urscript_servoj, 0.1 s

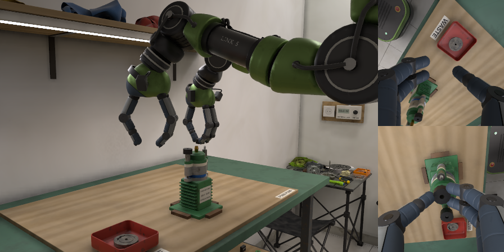R joints -23 24 75 -18 -62 -152, 642 -16 217, 0 -1 -100, -100 4 0, 15, tips 0 -17 145, 12 16 146, -12 15 146. L joints -2 9 102 -22 -77 -147, 569 244 254, 0 0 -100, 84 54 0, 32, tips 0 25 145, 12 -24 147, -12 -24 147. Torso joints 834. Base. Camera 60 715 366, 64 -76 -12, -76 -65 0
servoj([-0.4034, 0.4159, 1.3043, -0.3212, -1.0892, -2.6463]) # right
rq_move(224) # right
set_thumb([0.000, -0.017, 0.145]) # right
set_index([0.012, 0.016, 0.146]) # right
set_middle([-0.012, 0.015, 0.146]) # right
servoj([-0.0364, 0.1525, 1.7861, -0.3836, -1.3519, -2.5689]) # left
rq_move(189) # left
set_thumb([0.000, 0.025, 0.145]) # left
set_index([0.012, -0.024, 0.147]) # left
set_middle([-0.012, -0.024, 0.147]) # left
set_torso([0.834])
set_base([0.000, 0.000, 0.0000])

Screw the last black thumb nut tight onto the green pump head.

servoj([-0.3811, 0.3967, 1.3226, -0.3070, -1.0818, -2.6693]) # right
rq_move(253) # right
set_thumb([0.000, -0.009, 0.141]) # right
set_index([0.012, 0.008, 0.144]) # right
set_middle([-0.012, 0.008, 0.144]) # right
rq_move(190) # left
set_thumb([0.000, 0.026, 0.145]) # left
